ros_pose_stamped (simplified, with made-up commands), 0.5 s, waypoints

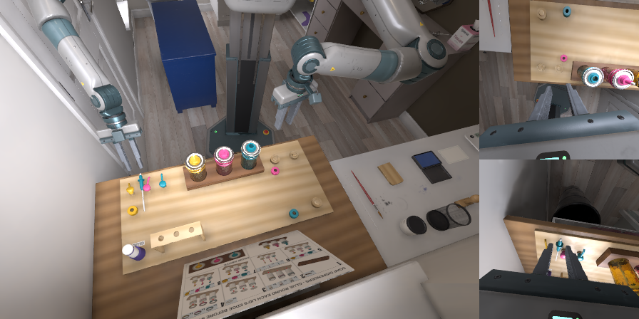R 566 -462 908, 49 14 -86, -27 96 0, 32. L 479 84 1069, -1 0 -100, 47 -88 -1, 37. Base. Camera 961 -114 1656, -49 6 -87, 2 100 5
right_pose: {position: {x: 0.5662, y: -0.4623, z: 0.9077}, orientation: {x: -0.132, y: 0.955, z: 0.037, w: 0.263}}
right_gripper: {position: 0.0316}
left_pose: {position: {x: 0.4787, y: 0.0840, z: 1.0685}, orientation: {x: -0.971, y: -0.240, z: 0.003, w: 0.002}}
left_gripper: {position: 0.0373}
base: {forward: 0.0000, left: 0.0000, turn_left: 0.000}

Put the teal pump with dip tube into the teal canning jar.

right_pose: {position: {x: 0.5786, y: -0.4567, z: 0.9060}, orientation: {x: -0.126, y: 0.960, z: 0.031, w: 0.248}}
right_gripper: {position: 0.0206}
left_pose: {position: {x: 0.4787, y: 0.0838, z: 1.0686}, orientation: {x: -0.971, y: -0.240, z: 0.003, w: 0.002}}
